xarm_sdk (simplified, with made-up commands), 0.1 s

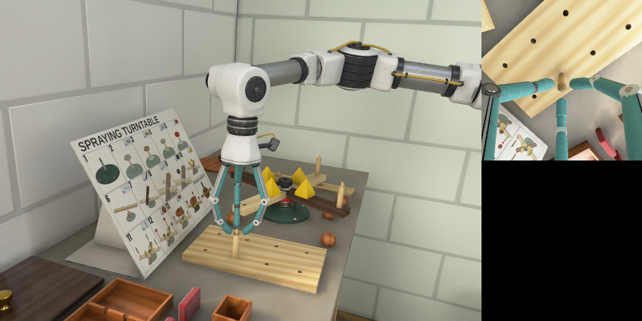R 589 167 890, 0 0 -100, -42 91 0, 24, tips 0 -19 200, 16 10 199, -16 9 199. Base. Camera 324 855 1270, 34 -89 -30, -93 -37 5
arm.set_servo_cartesian([588.9, 166.5, 889.9, 180.0, 0.0, -155.1])
arm.set_gripper_position(119)
arm.move_thumb(0.0, -18.6, 199.8)
arm.move_index(16.2, 9.7, 199.3)
arm.move_middle(-16.1, 8.9, 199.4)
base.move(0.0, 0.0, 0.0)

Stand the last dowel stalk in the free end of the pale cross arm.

arm.set_servo_cartesian([589.2, 167.0, 869.5, 180.0, 0.0, -155.1])
arm.set_gripper_position(118)
arm.move_index(16.2, 9.8, 199.2)
arm.move_middle(-15.7, 8.3, 199.3)
base.move(0.0, -0.1, 0.0)
